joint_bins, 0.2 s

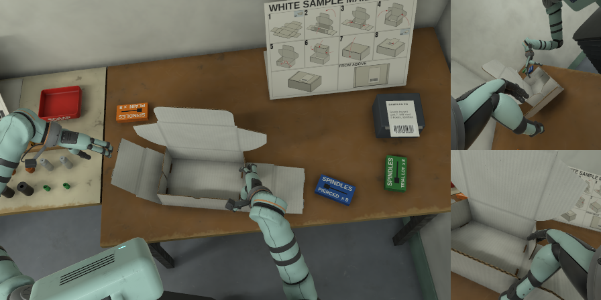R joints 29 18 -9 126 63 -111 84, 486 -111 59, 1 49 -87, 100 -7 -4, 81, tips 13 -20 98, 20 95 101, 1 104 97. L joints 46 68 -15 94 147 -94 -27, 502 263 165, 4 -27 -96, -11 95 -28, 53, tips 13 -6 105, 18 -72 106, 4 -72 105. Torso joints 184. Base. Camera 80 -235 1189, 41 14 -90, 14 -99 -9

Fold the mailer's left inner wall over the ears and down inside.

128 128 128 128 128 128 128 255 127 126 127 128 128 128 128 128 128 123 127 131 127 129 128 123 169 128 128 128 128 128 128 128 128 128 128 128 128 128
